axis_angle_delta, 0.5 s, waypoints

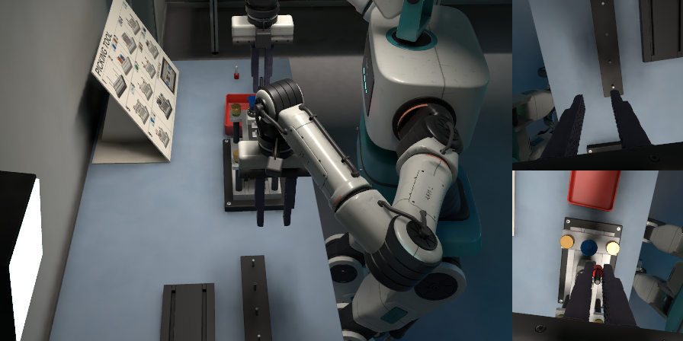R 372 -64 215, 0 -1 -100, -99 -14 1, 14. L 320 320 179, 0 0 -100, 99 14 0, 38. Base. Camera 301 1118 981, 5 -76 -65, -100 -8 2

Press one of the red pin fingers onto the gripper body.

right position: 0.0 10.8 0.0; rotation: 0.88 -0.48 0.04 0.5; gripper: 0.0
left position: 0.0 0.0 0.0; rotation: -0.98 -0.18 -0.01 0.1
base: 0.0 0.0 0.0
